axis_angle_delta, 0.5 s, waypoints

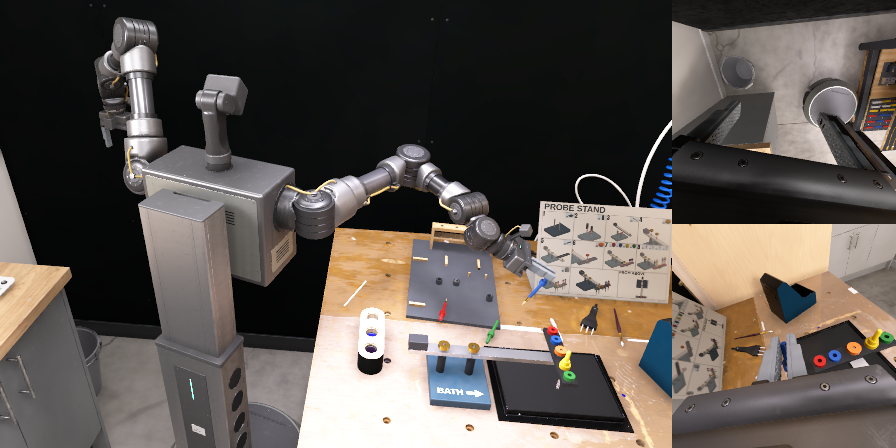R 280 -841 258, 11 -90 -42, -99 -13 1, 9. L 308 576 344, 0 0 -100, 0 -100 0, 110. Base. Camera -1000 -755 1083, 79 32 -51, 39 -92 2

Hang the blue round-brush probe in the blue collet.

right position: -8.4 -4.7 0.8; rotation: -0.99 -0.16 0.01 22.3; gripper: 0.6
left position: 0.0 0.0 0.0
base: 0.0 0.0 0.0
